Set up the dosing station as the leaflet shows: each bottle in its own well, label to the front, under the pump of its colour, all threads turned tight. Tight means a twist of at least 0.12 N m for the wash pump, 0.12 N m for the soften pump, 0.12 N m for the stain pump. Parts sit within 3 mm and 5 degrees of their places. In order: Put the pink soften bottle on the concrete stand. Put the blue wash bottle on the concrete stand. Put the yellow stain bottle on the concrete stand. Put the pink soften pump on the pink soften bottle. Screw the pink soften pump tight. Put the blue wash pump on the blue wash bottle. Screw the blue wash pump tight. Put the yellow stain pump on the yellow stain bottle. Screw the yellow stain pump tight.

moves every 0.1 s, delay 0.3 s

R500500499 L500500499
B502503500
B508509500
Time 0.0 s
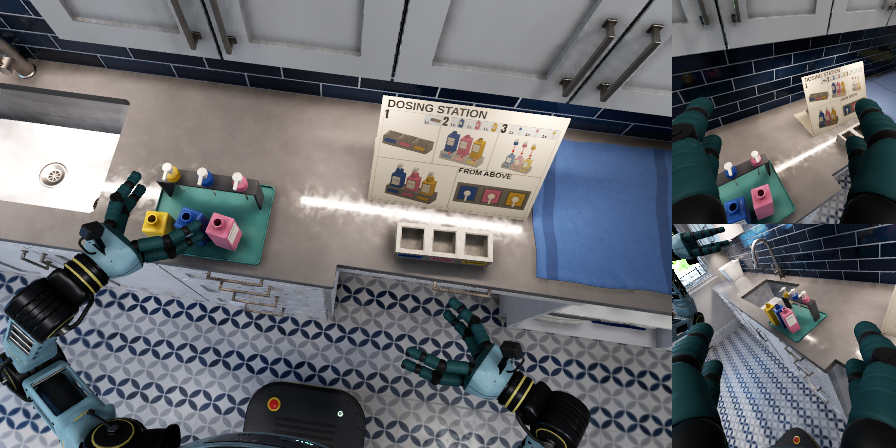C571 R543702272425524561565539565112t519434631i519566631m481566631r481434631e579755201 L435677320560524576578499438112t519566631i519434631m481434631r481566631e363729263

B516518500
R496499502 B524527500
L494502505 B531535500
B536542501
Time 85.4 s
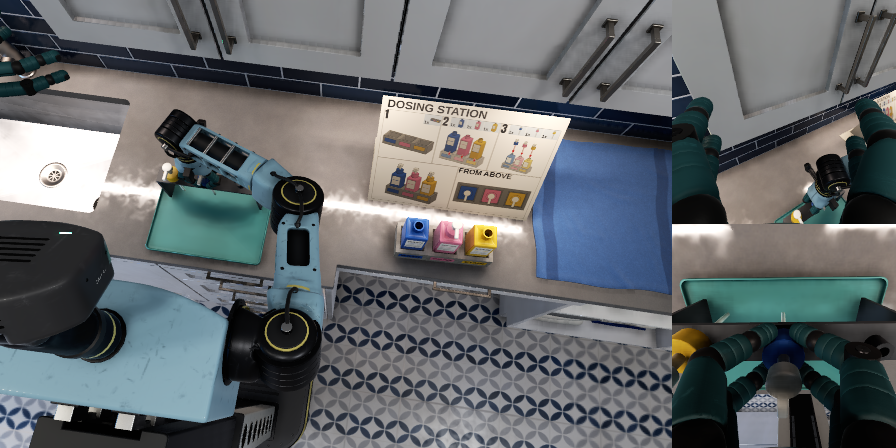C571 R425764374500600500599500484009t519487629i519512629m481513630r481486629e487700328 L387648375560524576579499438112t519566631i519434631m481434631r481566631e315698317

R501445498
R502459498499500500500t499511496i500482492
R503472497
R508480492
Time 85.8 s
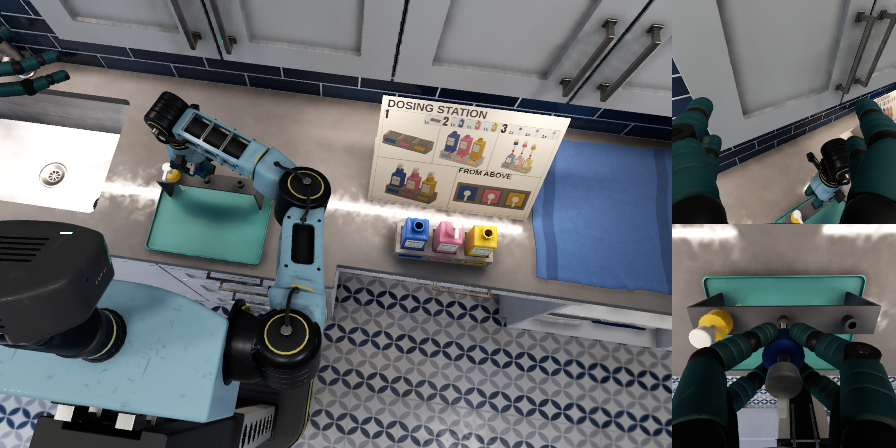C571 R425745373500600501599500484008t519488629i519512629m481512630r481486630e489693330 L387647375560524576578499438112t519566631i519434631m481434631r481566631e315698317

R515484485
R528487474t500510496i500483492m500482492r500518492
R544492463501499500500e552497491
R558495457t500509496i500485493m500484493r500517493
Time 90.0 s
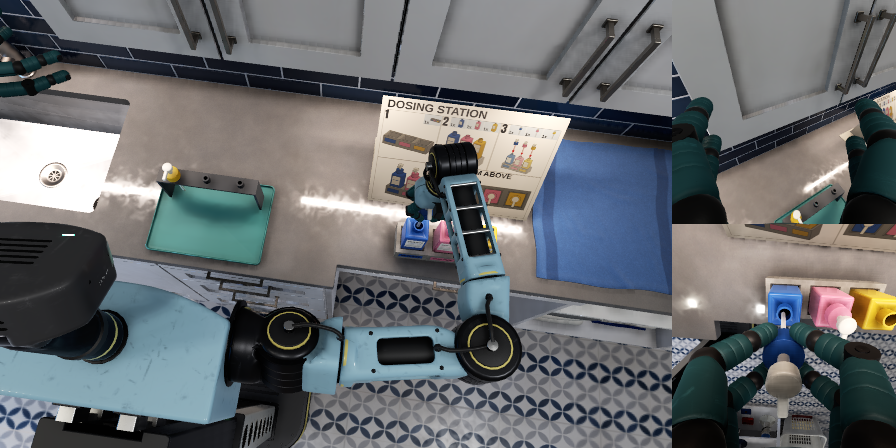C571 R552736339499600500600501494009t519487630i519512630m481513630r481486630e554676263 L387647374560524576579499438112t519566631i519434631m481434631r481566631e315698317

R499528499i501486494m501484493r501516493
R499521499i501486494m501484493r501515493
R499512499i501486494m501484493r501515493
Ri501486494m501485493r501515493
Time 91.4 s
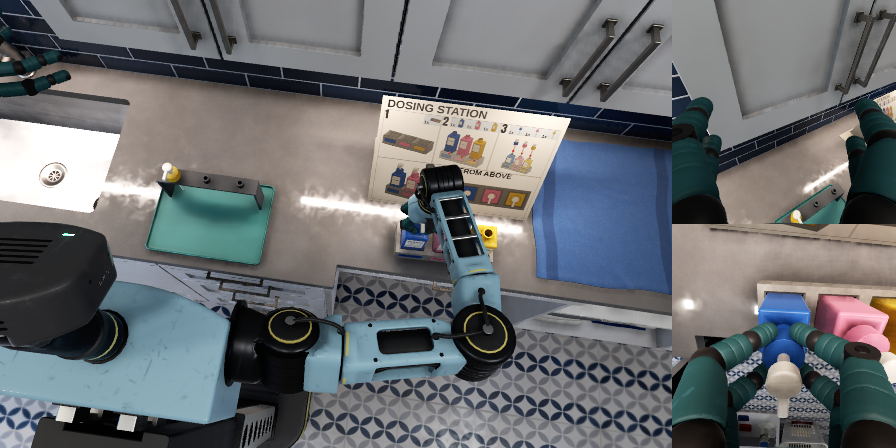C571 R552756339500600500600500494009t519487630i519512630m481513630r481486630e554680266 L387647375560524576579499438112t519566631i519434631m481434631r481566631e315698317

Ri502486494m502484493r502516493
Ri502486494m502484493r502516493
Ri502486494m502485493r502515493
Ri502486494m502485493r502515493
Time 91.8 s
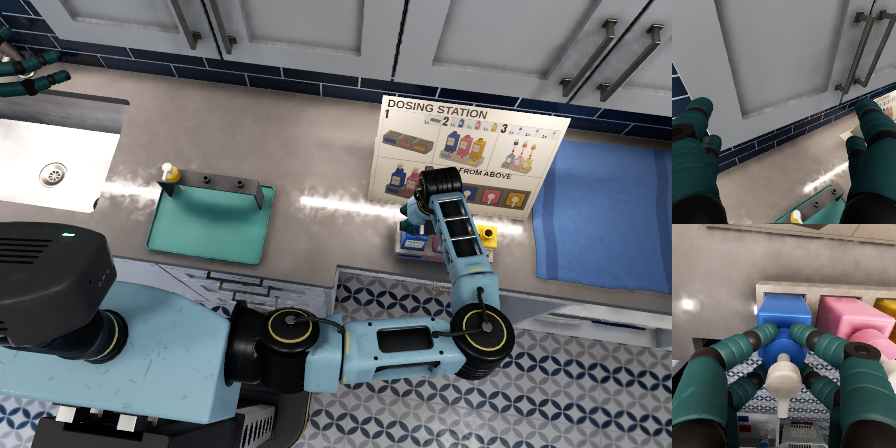C571 R552759339500600500600500494009t519487630i519512630m481513630r481486630e554681266 L387647375560524576579499438112t519566631i519434631m481434631r481566631e315698317

Ri502486494m502485493r502515493
R500500499500503500500i502486494m502484493r502516493
R500500499500520500500i502486494m502484493r502516493
R500500499500541500500i502486494m502484493r502516493
R500500499500556500500i502486494m502484493r502516493
R500500499500561500500i502486494m502485493r502516493
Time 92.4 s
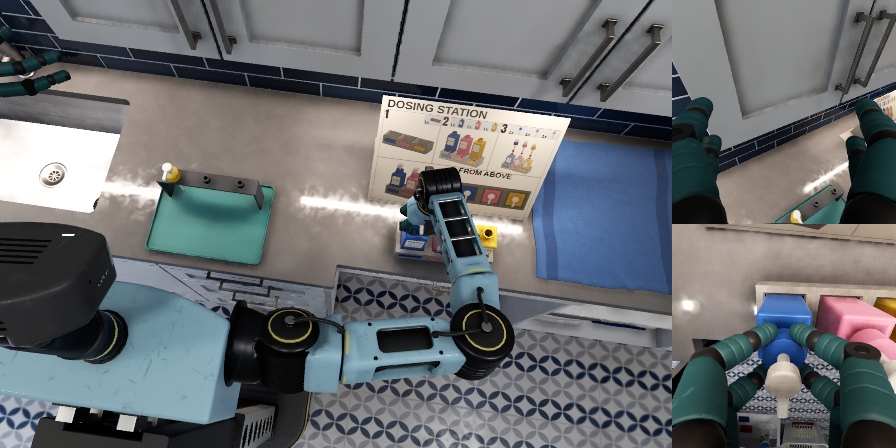C571 R552759339500600500600500491009t519487630i519512630m481513630r481486630e554681266 L387647374560524576579499438112t519566631i519434631m481434631r481566631e315698317

R499500499500562500500i502486494m502485493r502515493
R499500499500562500500i502486494m502485493r502515493
R499500499501562500500i502486494m502484493r502515493
R500500499501562500500i502486494m502484493r502516493
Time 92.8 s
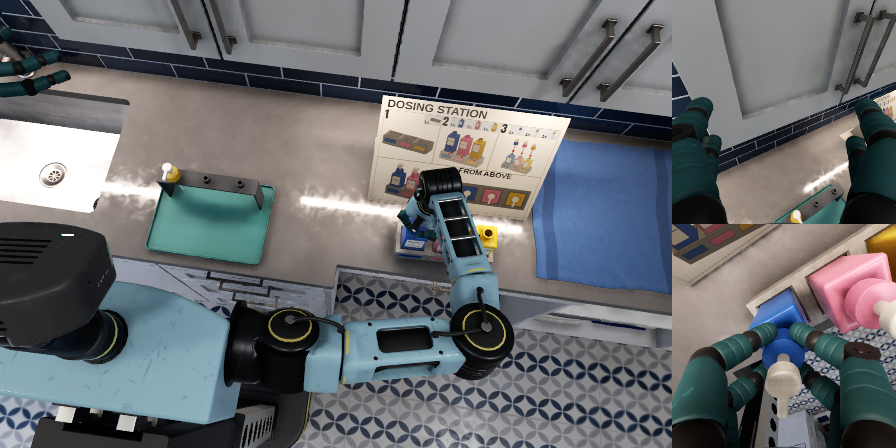C571 R552759339500600500567500426009t519487630i519512630m481513630r481486630e554681266 L387647374560524576579499438112t519566631i519434631m481434631r481566631e315698317

R500500499500562500500i502486494m502484493r502516493
R499500499500562500500i502486494m502484493r502516493
R499500499500562500500i502486493m502485493r502515493
R499500499500562500500i502486494m502485493r502515493
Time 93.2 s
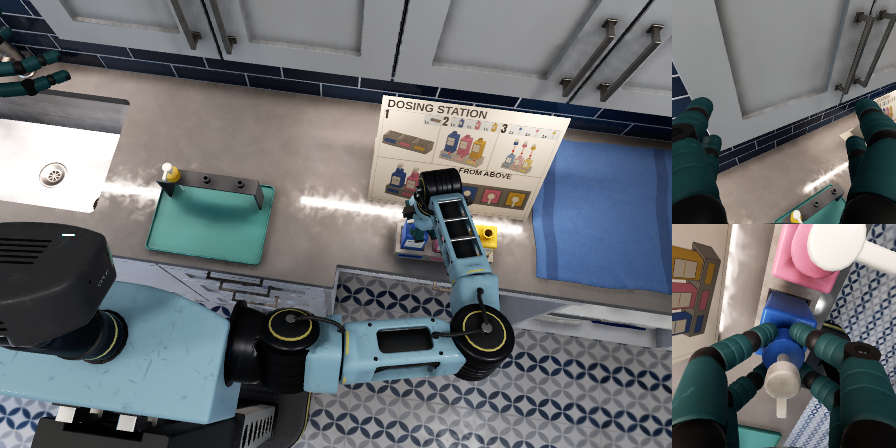C571 R552759339500600500507500400009t519487630i519512630m481513630r481486630e554681266 L387647374560524576579499438112t519566631i519434631m481434631r481566631e315698317

R500500499500562500500i502486494m502485493r502515493
R500500499500563500500i502486494m502484493r502516493
R500500499500563500500i502486494m502484493r502516493
R499500499500562500500i502486494m502484493r502516493
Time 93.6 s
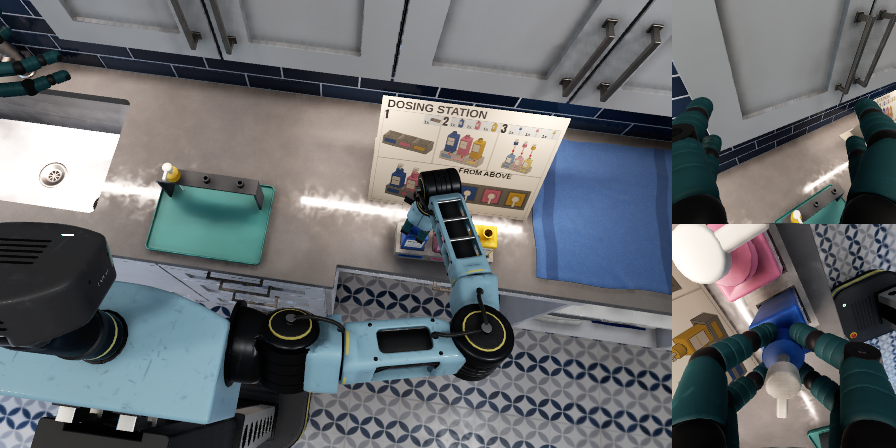C571 R552759339500600500430500429009t519487630i519512630m481513630r481486629e554681266 L387647375560524576579499438112t519566631i519434631m481434631r481566631e315698317

R499500499500562500500i502486494m502484493r502516493
R500500499501562500500i502486494m502484493r502516493e501497501
R500499499501562500500i502486494m502484493r502516493
R500499499501559500500i502486494m502484493r502516493
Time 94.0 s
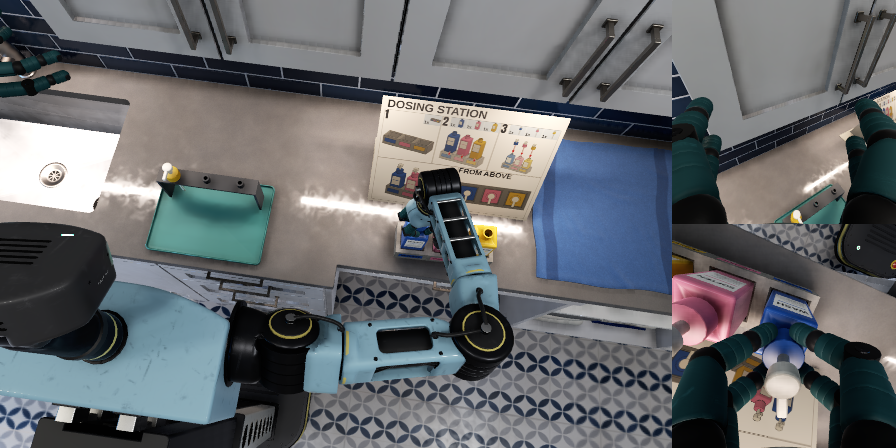C571 R552759339501600500401501488009t519487630i519512630m481513630r481486630e554682266 L387647374560524576579499438112t519566631i519434631m481434631r481566631e315698317

R500500499500541501500i502486494m502484493r502516493
R500499499500521500500i502486494m502485493r502516493
Ri502486494m502485493r502516493
Ri502486494m502485493r502516493
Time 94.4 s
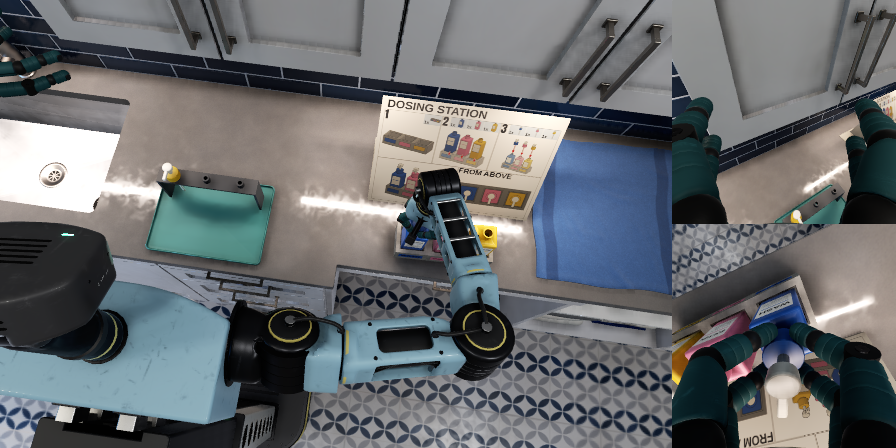C571 R552759339501600500418501557009t519487630i519512630m481513630r481486630e554681266 L387647375560524576579499438112t519566631i519434631m481434631r481566631e315698317

Ri502486494m502484493r502516493
Rt499506497i502489495m502488495r502512495
R499499499500499500500t500502500i501496499m501496499r501504499
R499499499500498500500t500499500i500501500m500501500r500499500
R499500499500494500500t500497500i500503500m500503500r500497500
R500500499500487500500t500495500i500505500m500505500r500496500
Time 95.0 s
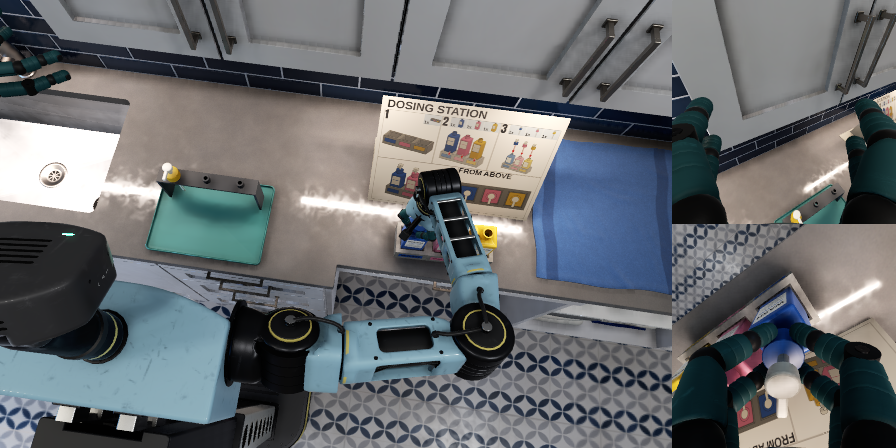C571 R552759339501600500424501566010t519487630i519513630m481513630r481486630e554681266 L387647375560524576579499438112t519566631i519434631m481434631r481566631e315698317

R500500499500470500500t500488500i500512500m500512500r500489500
R500499499500453500500t500488501i500514501m500513501r500488501
R499499499500441500500t500493501i500509501m500508501r500493501
R499499499500437500500i500503501
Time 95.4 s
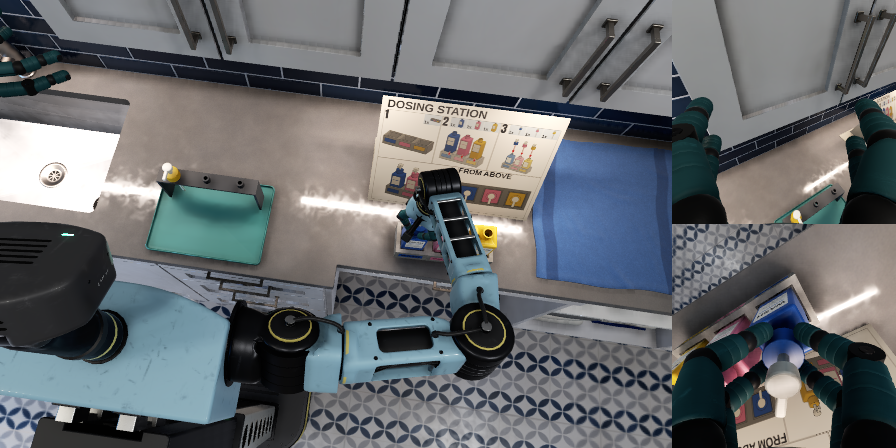C571 R552759339500600500418500557018t519483630i519517630m481517630r481482630e554681266 L387647374560524576579499438112t519566631i519434631m481434631r481566631e315698317

R499499499500436500500
R499499499500436500500
R500499499500436500500
R500499499500436500500
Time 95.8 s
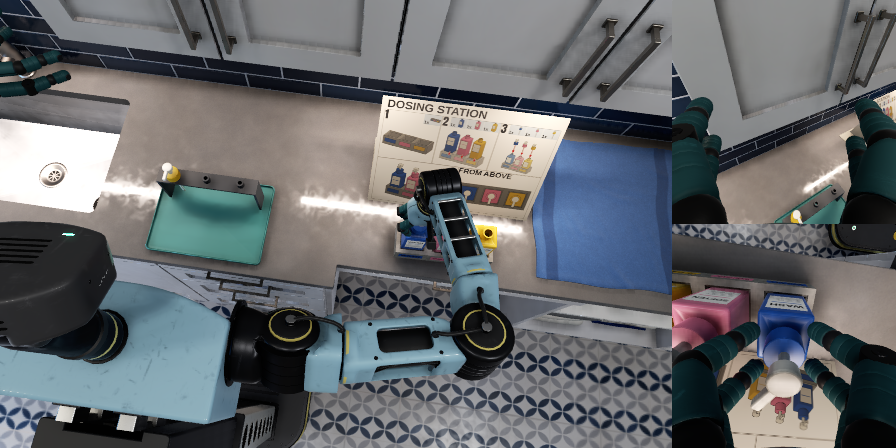C571 R552759339500600500402500482037t519473631i519527631m481527631r481473631e554681266 L387647375560524576579499438112t519566631i519434631m481434631r481566631e315698317

R500499499500436499500
R499499499501436499500
R499500499501436500500
R499499499500436500500
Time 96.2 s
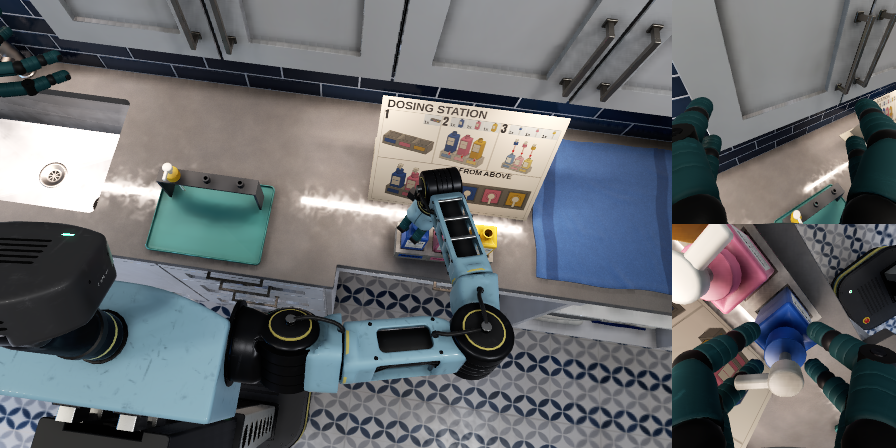C571 R552759339500600500435500424037t519473631i519526631m481527631r481473631e554681266 L387647375560524576579499438112t519566631i519434631m481434631r481566631e315698317

R500499499500436500500
R500499499500436500500
R500499499500436500500
R499499499500436500500
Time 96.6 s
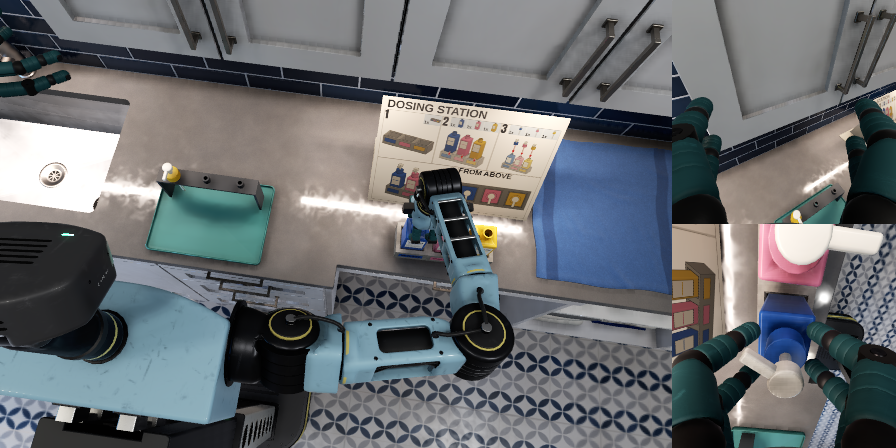C571 R552759339500600500518500402037t519473631i519526631m481527631r481473631e554681266 L387647374560524576579499438112t519566631i519434631m481434631r481566631e315698317

R499499499500436500500
R499500499500436500500
R500500499500436500500
R500499499500436500500
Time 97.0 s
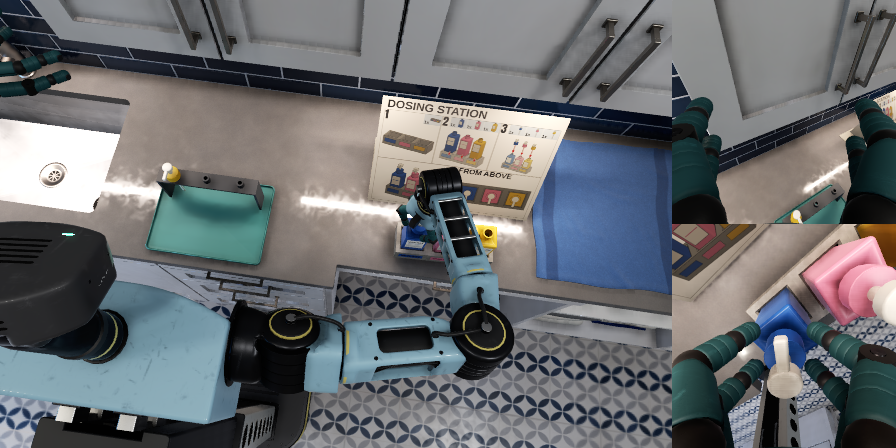C571 R552759340500600500582500443037t519473631i519526631m481527631r481473631e554681266 L387647375560524576579499438112t519566631i519434631m481434631r481566631e315698317

R500499499500436500500
R500499499501436500500
R499499499501436500500e501497500
R499499499500440500500
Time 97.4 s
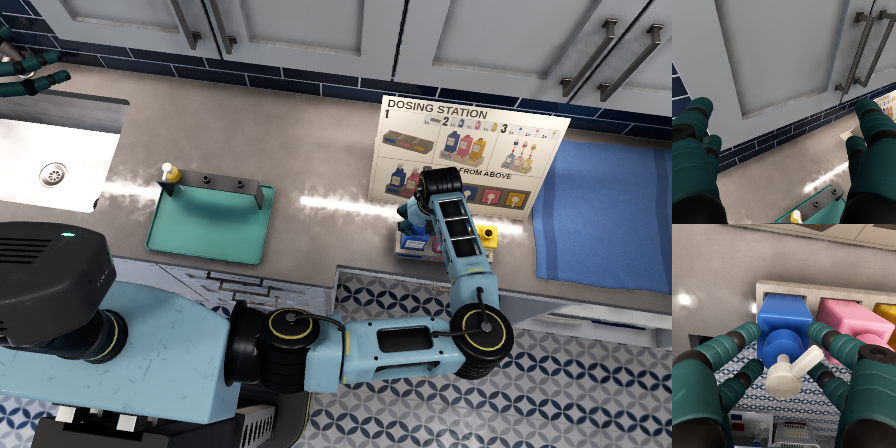C571 R552759340500600499600500508037t519473631i519526631m481527631r481473631e554682267 L387647375560524576579499438112t519566631i519434631m481434631r481566631e315698317

R499499499500458500500
hold
hold
R500499499500499500500
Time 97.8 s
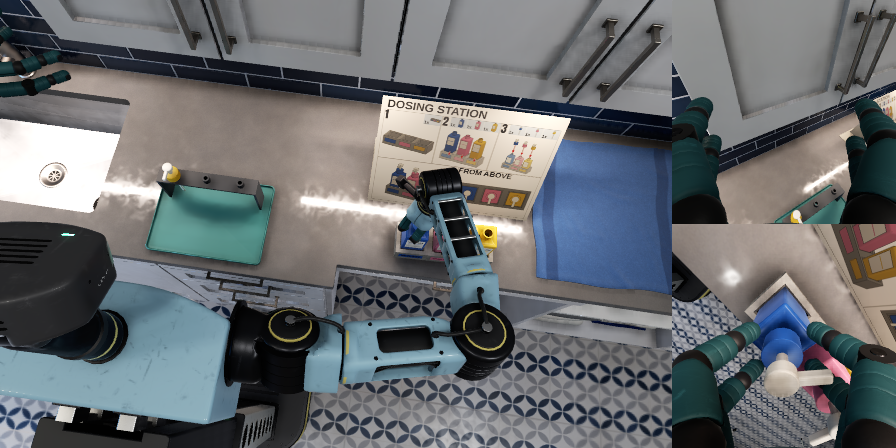C571 R552759339500600500563500577037t519473631i519526631m481527631r481473631e554681266 L387647374560524576579499438112t519566631i519434631m481434631r481566631e315698317

hold
hold
Rt500506500i500494500m500494500r500506500
Rt500512500i500488500m500488500r500512500
Rt500507500i500494500m500493500r500507500
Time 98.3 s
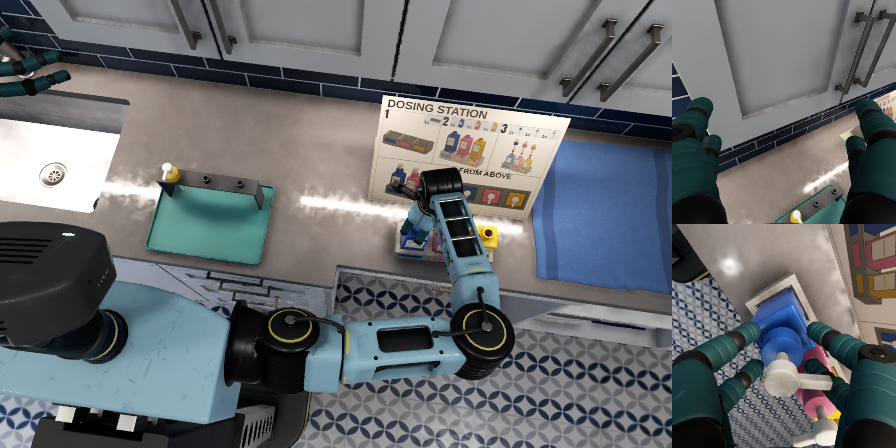C571 R552759339500600500559500581037t519473631i519526631m481527631r481473631e554681266 L387647375560524576579499438112t519566631i519434631m481434631r481566631e315698317

Rt500505499i500491498m500491498r500508498
Rt500504500i500496500m500495500r500505500
Rt500506498i500492497m500492497r500508497
Rt500510496i500485494m500485494r500515494
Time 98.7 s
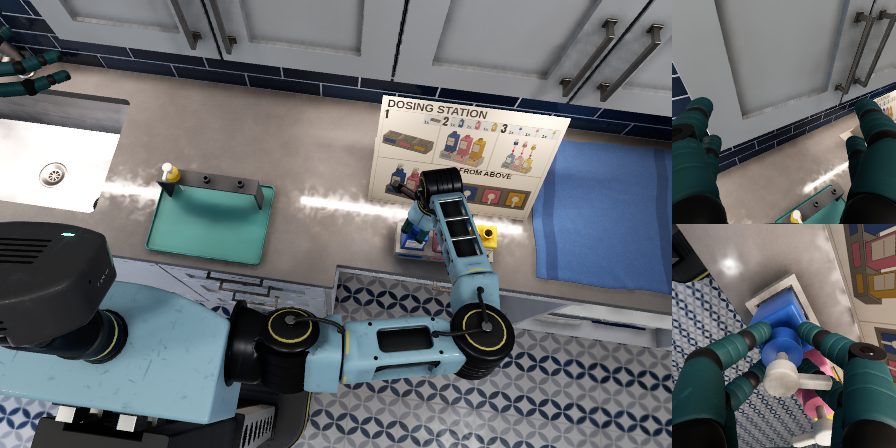C571 R552759339500600500559500581020t519482631i519518631m481518631r481482631e554681266 L387647375560524576579499438112t519566631i519434631m481434631r481566631e315698317

Rt500513494i500478490m500480490r500521490
R499499499500503500500t500511495i500481491m500482492r500518492
R499499499500522500500t499510496m500484493
R499499499500543500500m500486493
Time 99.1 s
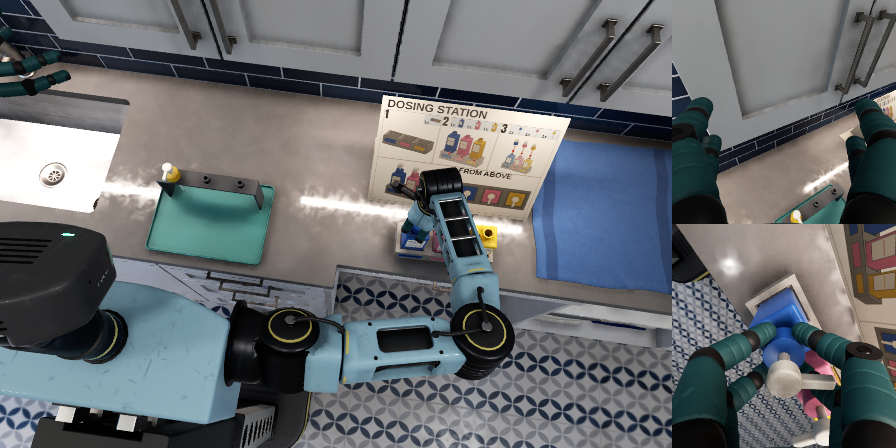C571 R552759339500600500559500581010t519487629i519513630m481512629r481487630e554681266 L387647375560524576579499438112t519566631i519434631m481434631r481566631e315698317

R499499499500559500500i500483492
R499500499500564500500
R499500499500565500500
R499500499500565500500
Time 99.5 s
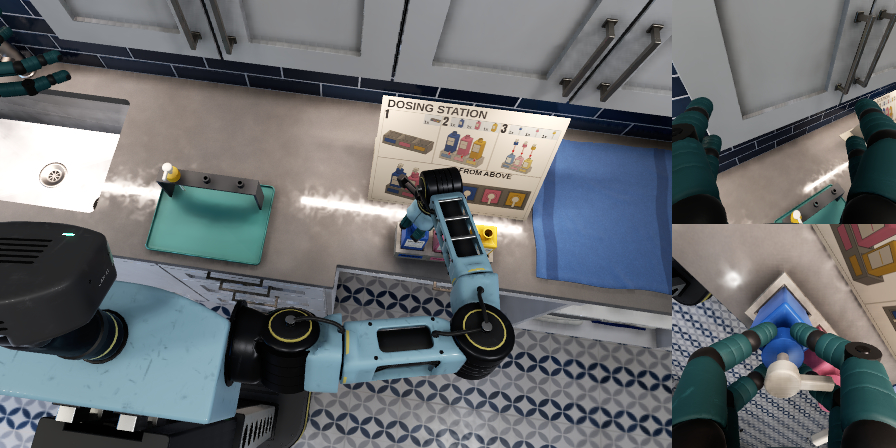C571 R552759340500600500581500558010t519487629i519513630m481511629r481487630e554681266 L387647374560524576579499438112t519566631i519434631m481434631r481566631e315698317

R499499499500566500500
R499499499500566500500
R499499499500566499500t499509496m500487494r500516493
R499500499500565499500
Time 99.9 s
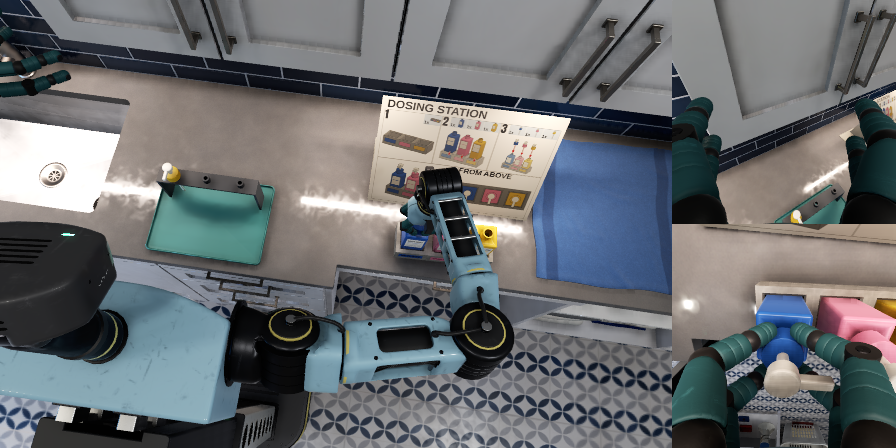C571 R552759340500600500596500473010t519487629i519513630m481511629r481487630e554681267 L387647375560524576579499438112t519566631i519434631m481434631r481566631e315698317

R499500499500565500500
R499499499501565500500
R499499499501566500500
R499499499500566500500
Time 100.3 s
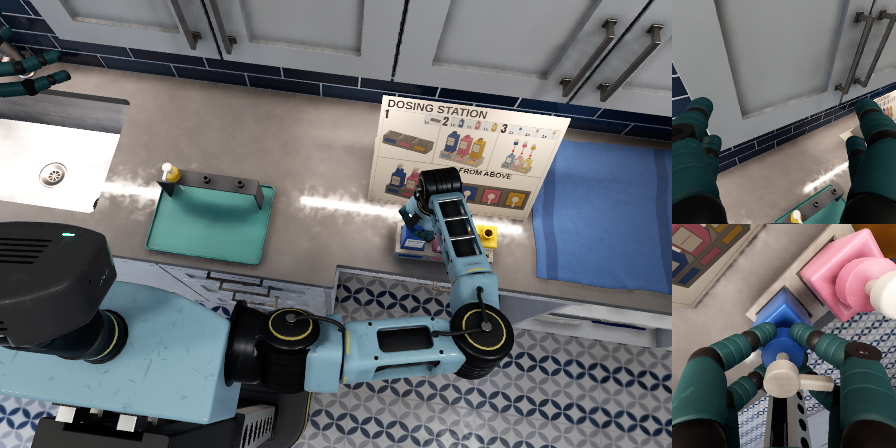C571 R552759340500600500548499412010t519487629i519513630m481511629r481487630e554681267 L387647374560524576579499438112t519566631i519434631m481434631r481566631e315698317

R499500499500565500500
R499500499500565500500
R499500499500565500500
R499500499500566500500t499510496r500517492e501497502
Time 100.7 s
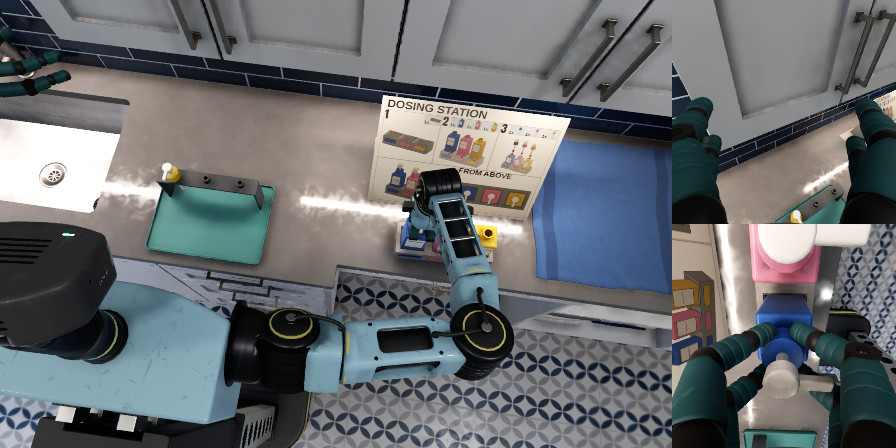C571 R552759339500600500480500402010t519487629i519513630m481511629r481487630e554681266 L387647374560524576579499438112t519566631i519434631m481434631r481566631e315698317

R500500499500566500500
R500499499500565500500
R500499499500565500500
R499500499500565500500
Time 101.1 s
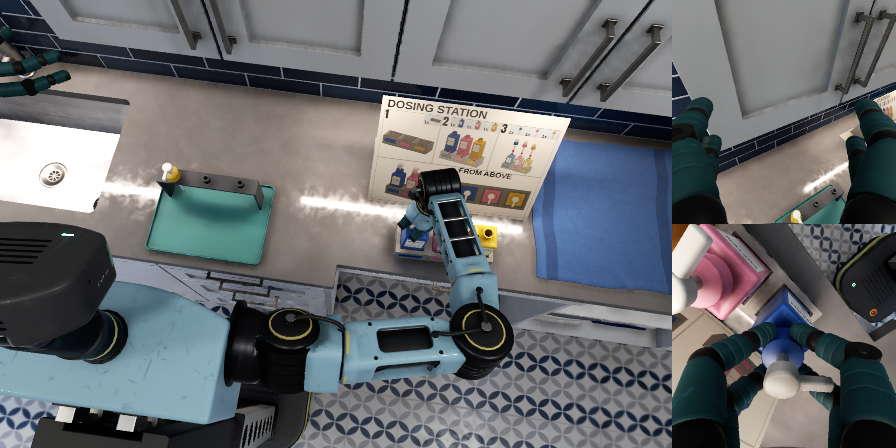C571 R552760339500600500416500446010t519487629i519513630m481511629r481487630e554681267 L387647374560524576579499438112t519566631i519434631m481434631r481566631e315698317

R499500499501566500500
R499500499501562500500
R500499499500543500500
R500499499500522500500
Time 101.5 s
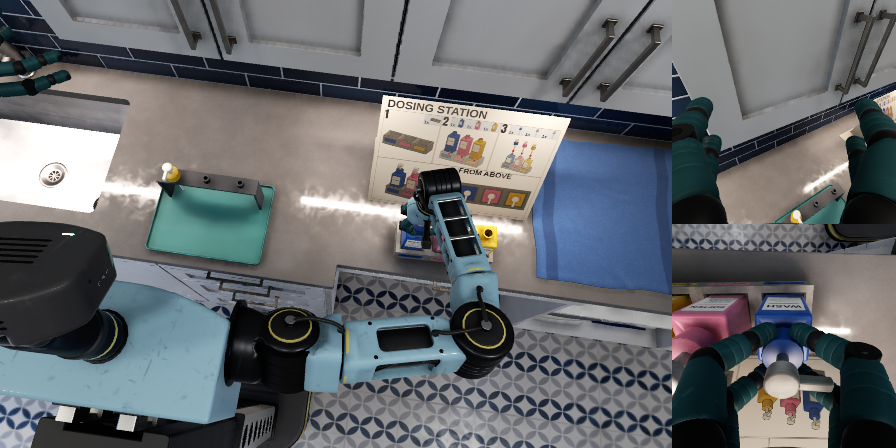C571 R552760339500600500405500532010t519487629i519513630m481511629r481487630e554681267 L387647375560524576579499438112t519566631i519434631m481434631r481566631e315698317

hold
hold
hold
R499499499500499500500t500507497i500487494m500490495r500513494
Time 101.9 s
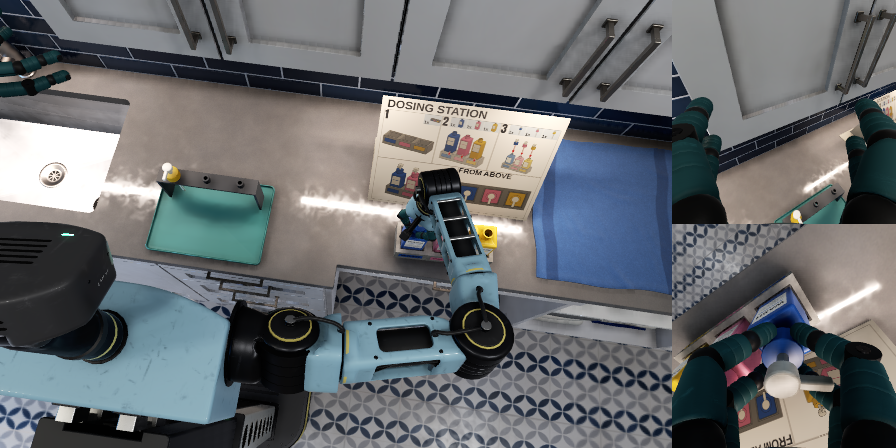C571 R552760340500600500424500565010t519487629i519513630m481511629r481487630e554681267 L387647375560524576579499438112t519566631i519434631m481434631r481566631e315698317

R499499499500497500500t500502499i500495498m500497498r500505498
R499499499500493500500t500499500i500501500m500501500r500499500
R499499499500487500500t500497500i500503500m500503500r500497500
R499499498500470500500t500495500i500504500m500504500r500495500
R499499498500453500500t499488501i500511501m500513501r500489501
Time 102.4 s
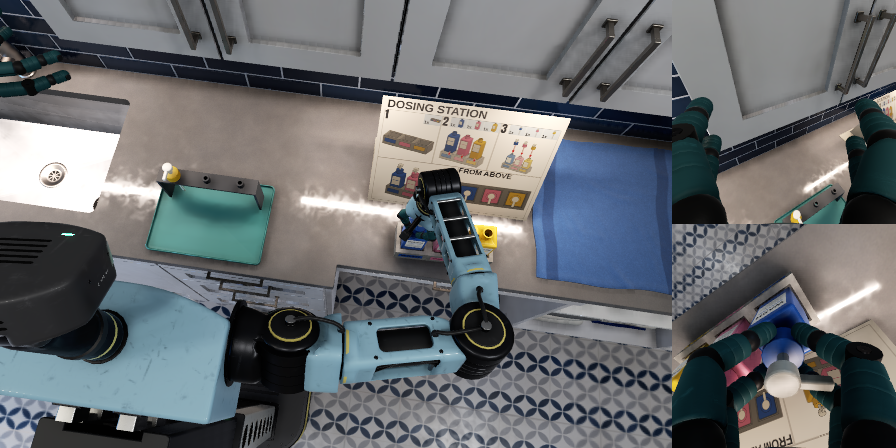C571 R552760340500600500422500563012t519486630i519514630m481513629r481486630e554681267 L387647375560524576579499438112t519566631i519434631m481434631r481566631e315698317

R500499499500441500500t499487501i500513501m500515501r500488501
R500499499500437500500t499493501i500508501m500512501r500492501
R499499499500436500500m500504500r500497500
R499499499501436500500m500500501
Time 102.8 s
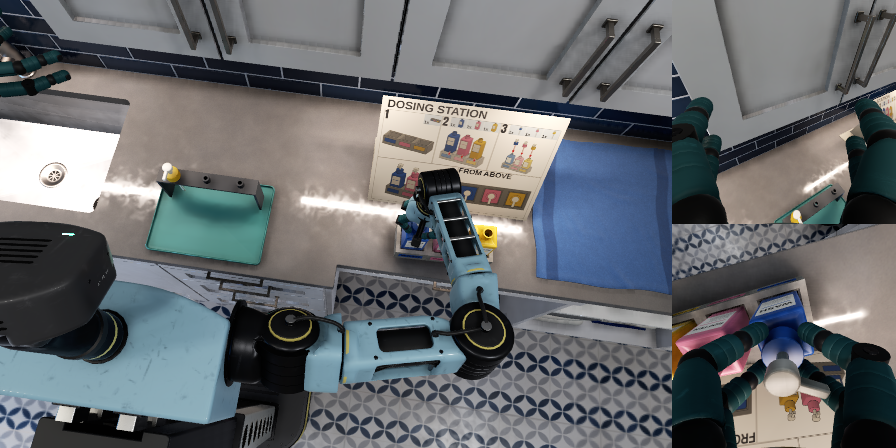C571 R552760339500600500404500529028t519477630i519521631m481520630r481478630e554681267 L387647375560524576579499438112t519566631i519434631m481434631r481566631e315698317

R499499499501436500500t500501500
R499499499500436499500
R499499499500436499500
R499499499500436499500
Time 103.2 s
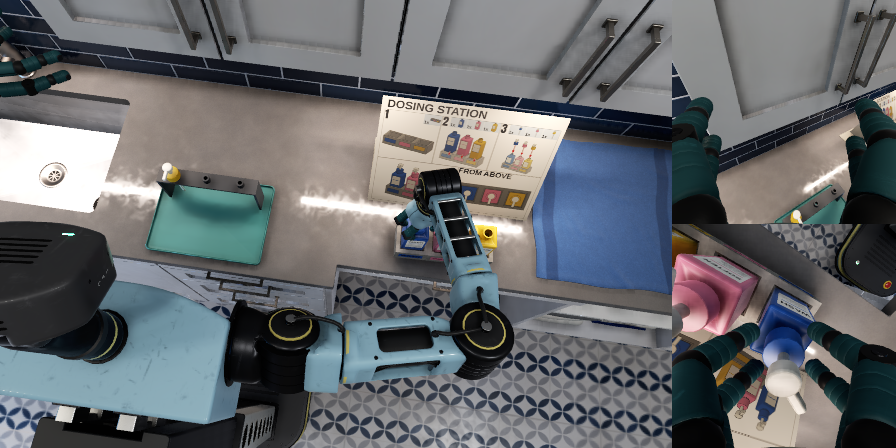C571 R552760339500600500412500453038t518473631i519527631m481527631r481473631e554681267 L387647375560524576579499438112t519566631i519434631m481434631r481566631e315698317

R500499499500436500500
R500499498500436500500
R499499498500436500500
R499499499500436500500
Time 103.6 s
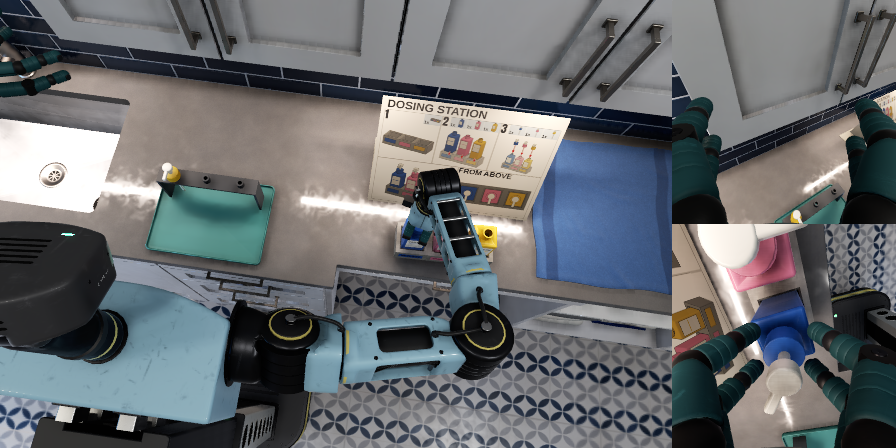C571 R552760339501600500471500404037t518474631i519527631m481527631r481473631e554681267 L387647375560524576579499438112t519566631i519434631m481434631r481566631e315698317

R499499499500436500500
R499499499500436500500
R499499498500436500500
R500499499500436500500
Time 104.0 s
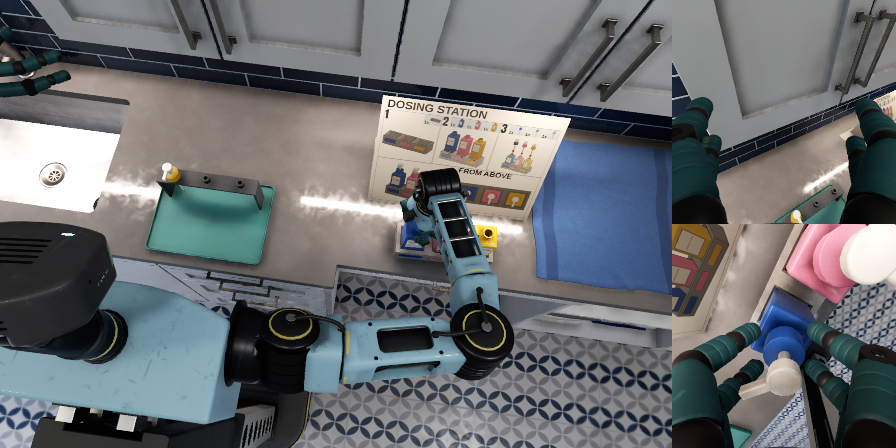C571 R552759339500600500547500412037t518474631i519527631m481526631r481473631e554681266 L387647374560524576579499438112t519566631i519434631m481434631r481566631e315698317

R500499499500436500500
R500499499500436500500
R499499499500436500500
R499499499500436500500
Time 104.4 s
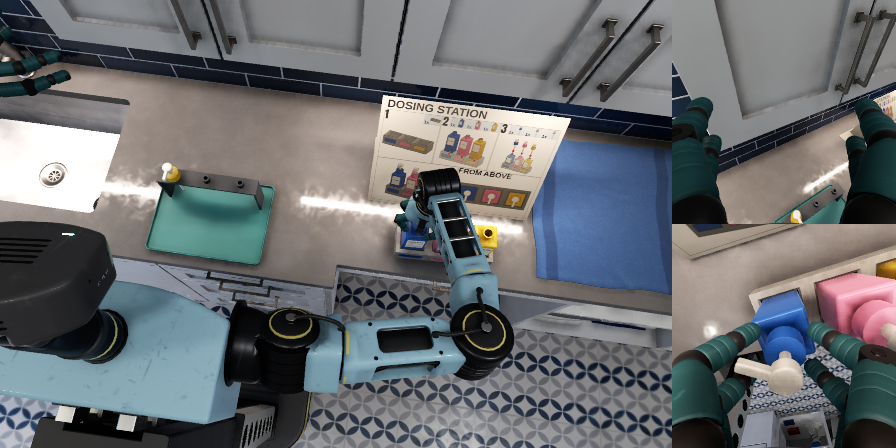C571 R552759339500600500598499480037t518474631i519527631m481526631r481473631e554681266 L387647375560524576579499438112t519566631i519434631m481434631r481566631e315698317

R499499499500436500500
R499499499500440500500
R500499498500458500500
hold
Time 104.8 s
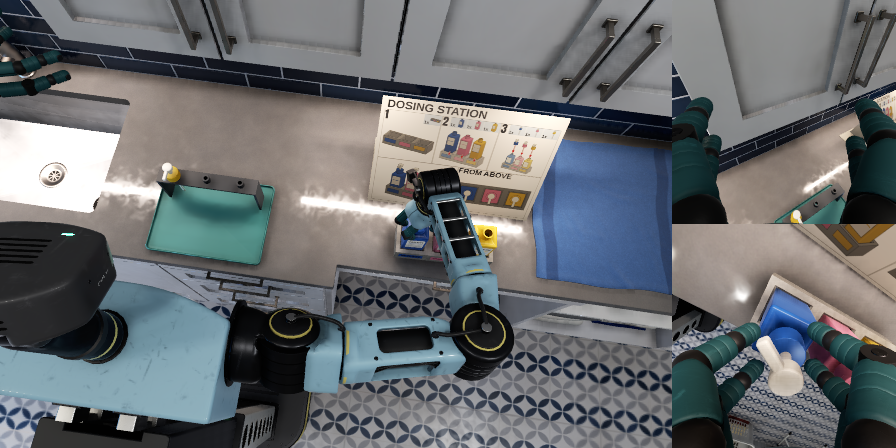C571 R551759339501600500584500555037t518474631i519527631m481526631r481473631e554681266 L387647375560524576579499438112t519566631i519434631m481434631r481566631e315698317

R500500499500493500500
R499500499
hold
Rt500505500i500494500m500493500r500505500
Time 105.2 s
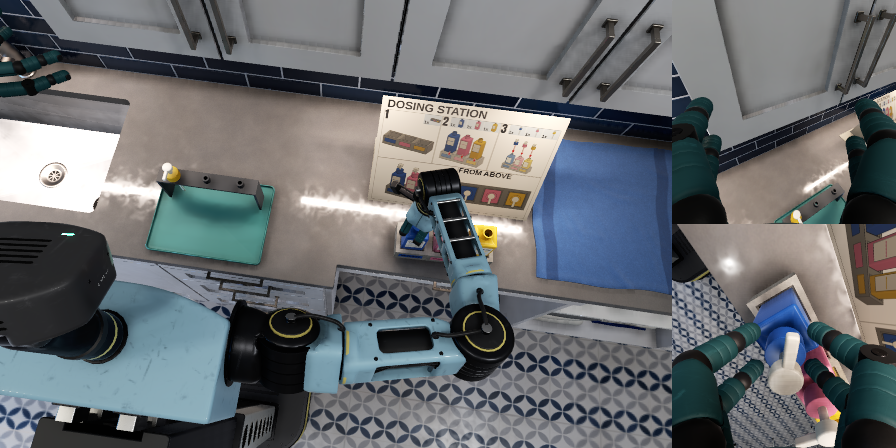C571 R552759339501600500558500581037t518474631i519527631m481526631r481473631e554681266 L387647375560524576579499438112t519566631i519434631m481434631r481566631e315698317

Rt500511500i500488500m500488500r500511500
Rt500511500i500488500m500489500r500511500
Rt500505500i500495500m500494500r500504500
Rt500503500i500496500m500497500r500504500
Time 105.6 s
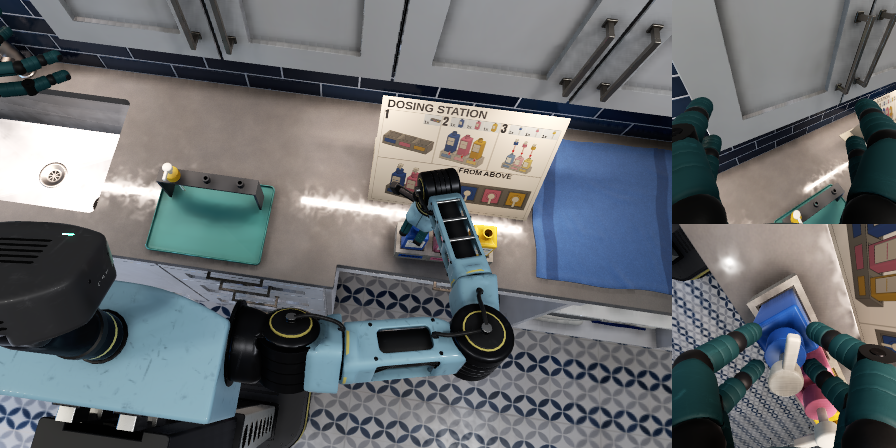C571 R551759339501600500557500582032t518476631i519524631m481523631r481476631e554681266 L387647375560524576579499438112t519566631i519434631m481434631r481566631e315698317

Rt500503499i500494498m500493498r500505499
Rt500508497i500486494m500486494r500513495
Rt500512495i500481491m500480491r500519492
R499499499500504500500t500510496i500484493m500484493r500516493
R499499499500522500500
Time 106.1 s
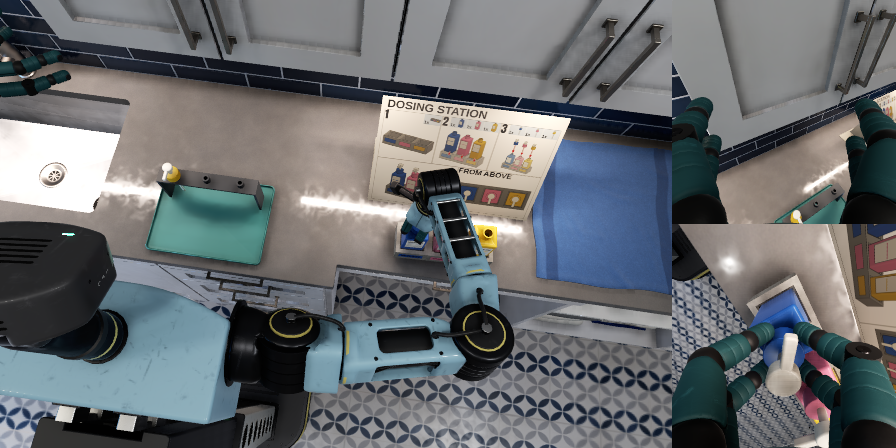C571 R552759339501600500557500582012t518486630i519514631m481514631r481484631e554681266 L387647375560524576579499438112t519566631i519434631m481434631r481566631e315698317

R500499499500542500500i500487495m500487494r500514494
R500499499501557500500m500487495
R499499499501562500500t500508497i500488495m500488495r500513495
R499499499501563500500
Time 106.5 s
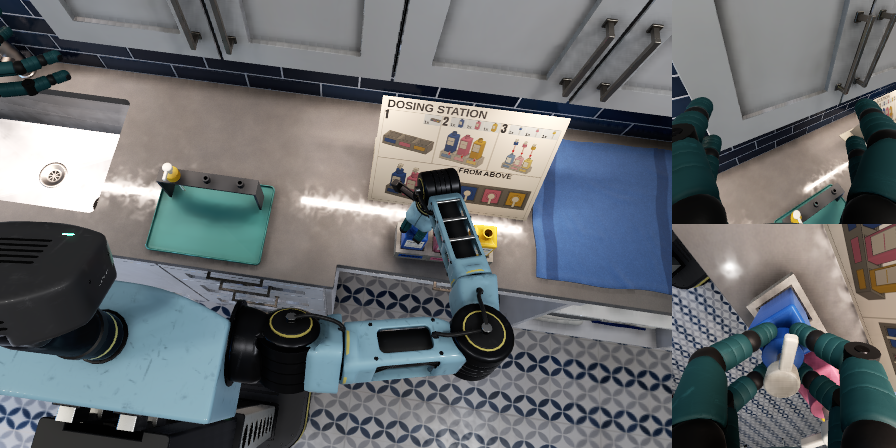C571 R551759339500600500569500573009t519487630i519512630m481512630r481486630e554681266 L387647375560524576579499438112t519566631i519434631m481434631r481566631e315698317

R499499499500564500500t499507497i500488495
R499500499500564500500m500489495r500512495
R499500499500564500500t499506498i500489496
R499500499500563500500
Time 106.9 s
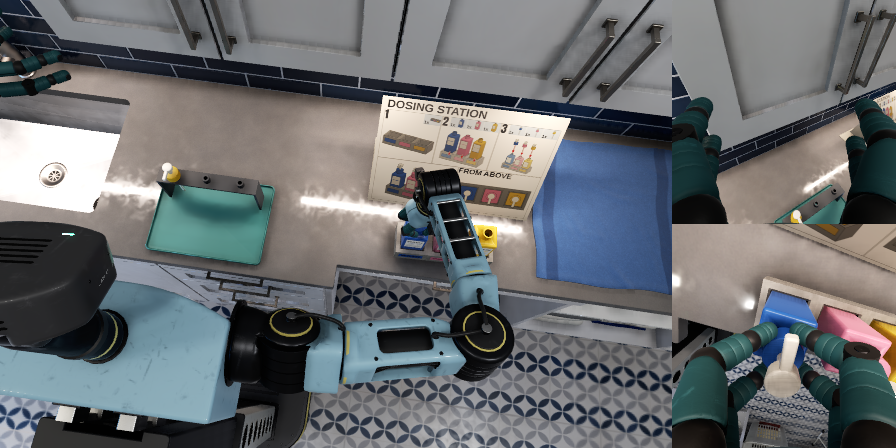C571 R552759339500600500600500497009t519487630i519512630m481512630r481486630e554682266 L387647374560524576579499438112t519566631i519434631m481434631r481566631e315698317

R499499499500563500500
R499499499500563500500
R499499499500564500500
R499499499500564500500
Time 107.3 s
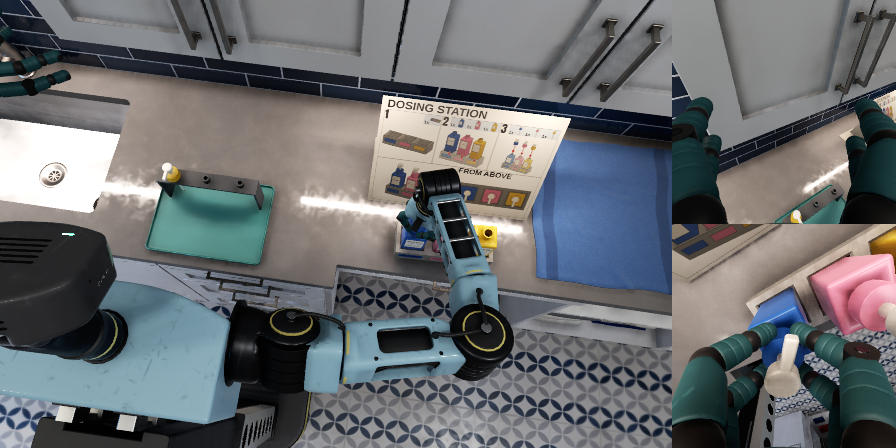C571 R552760339500600500576500435009t519487630i519513630m481512630r481486630e554682266 L387647375560524576579499438112t519566631i519434631m481434631r481566631e315698317

R499499499500564500500i500490496m500490496r500511496
R499500499500563500500
R499500499500563500500
R499500499500564500500
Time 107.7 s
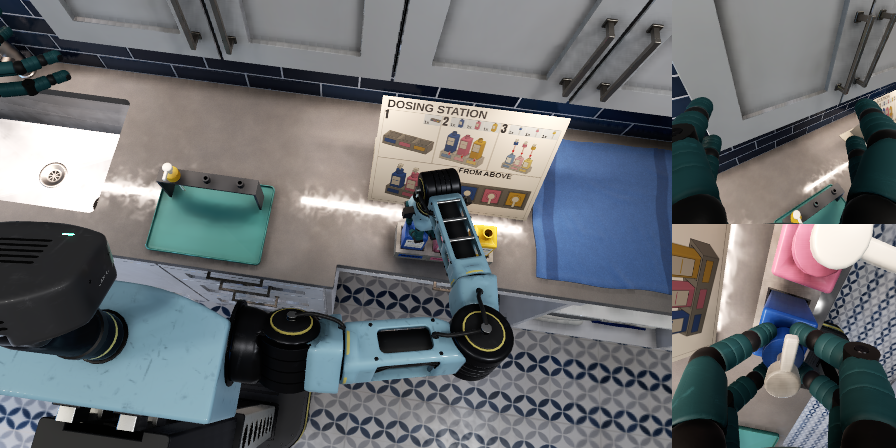C571 R552760339500600500508500400009t519487630i519512630m481512630r481486630e554682266 L387647375560524576579499438112t519566631i519434631m481434631r481566631e315698317

R499499499500564500500
R499499499500564500500
R500499499500563500500
R500499499500563500500
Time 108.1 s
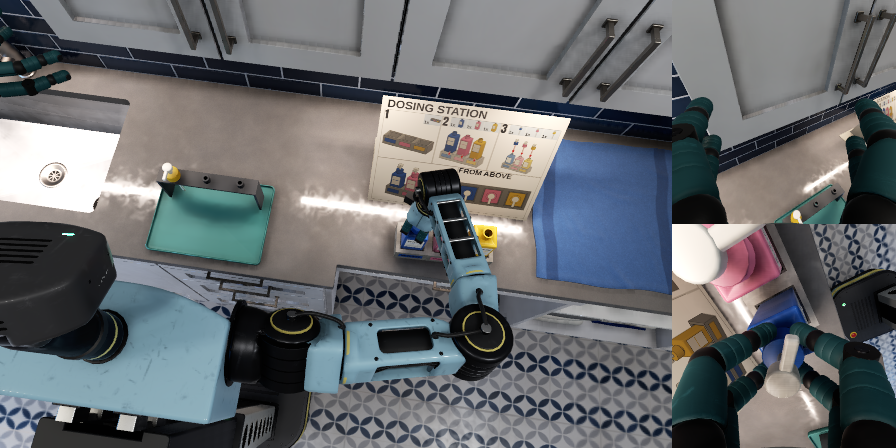C571 R552760339500600500436500423009t519487630i519513630m481512630r481486630e554682266 L387647375560524576579499438112t519566631i519434631m481434631r481566631e315698317

R499500499500560500500i500491496r500510496
R499500499500543500500
hold
hold
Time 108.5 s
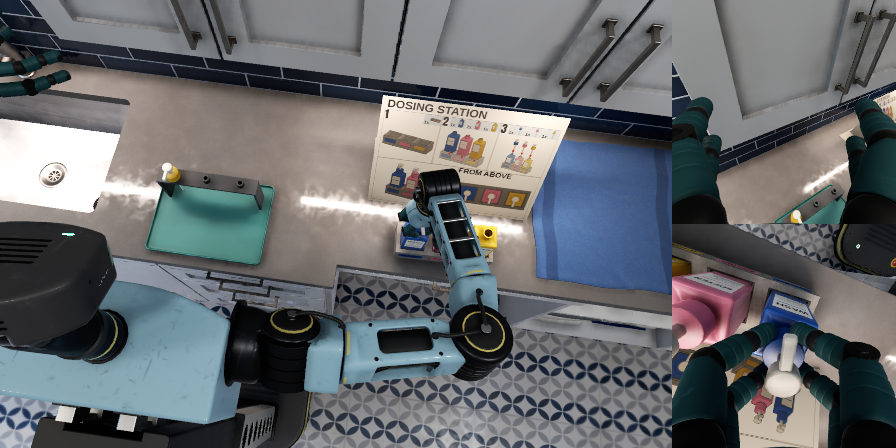C571 R552760339500600500401500489010t519487630i519513630m481513630r481487630e554682266 L387647375560524576579499438112t519566631i519434631m481434631r481566631e315698317

hold
hold
Rt500506498i500494498m500491497r500506498
Rt500502499i500498499m500497499r500502499
